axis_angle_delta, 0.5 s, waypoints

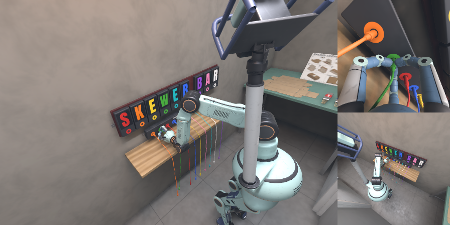R 575 236 865, 100 -2 -3, 0 -87 50, 7, tips 0 -12 131, 9 5 132, -10 5 131. Base. Camera -244 711 1661, 68 -47 -56, -62 -78 -10

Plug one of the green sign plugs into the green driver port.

position: -0.1 0.0 0.0; rotation: -0.87 0.45 0.20 0.4; gripper: 1.8; thumb: 0.0 2.2 -2.1; index: -2.8 -1.6 -3.5; middle: 2.8 -1.6 -3.3
base: 0.0 0.0 0.0
